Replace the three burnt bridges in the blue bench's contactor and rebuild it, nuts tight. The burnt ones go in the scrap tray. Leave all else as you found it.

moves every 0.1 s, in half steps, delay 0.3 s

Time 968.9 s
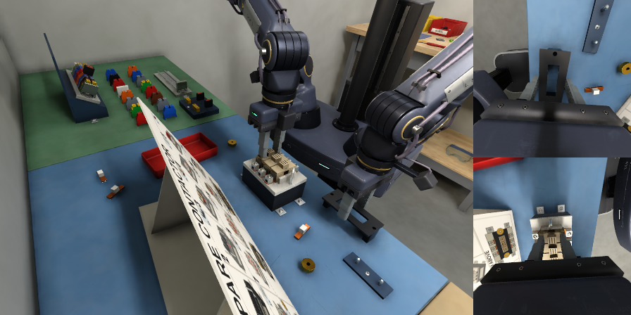C538 R526597379500600500584500554031e506516452 L570612349500600500416500446053e626503370

hold
hold
hold
hold
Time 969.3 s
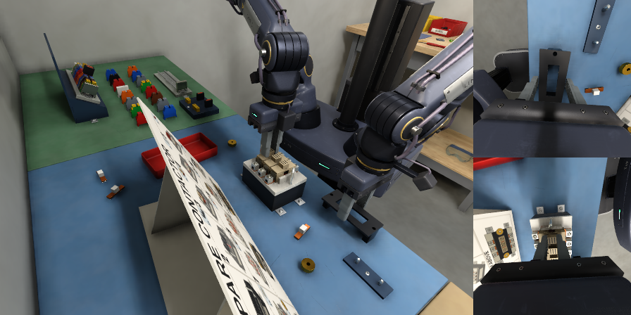C538 R526597379500600500584500554017e506516452 L569613349500600500416500445063e625503370

R500486503
R500470503
R502448501
R502434501 L500496503
R501438506 L500484503
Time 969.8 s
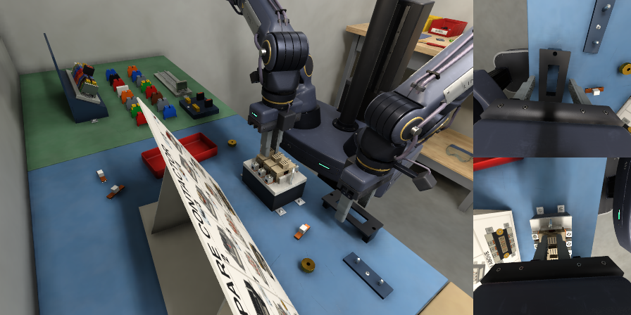C538 R526596379500600500584500554017e506516452 L569613349500600500416500445068e625503370

R498458516 L494466505500500500463
R496478544 L468442517
R491496575 L439424533
R488512602 L413416548
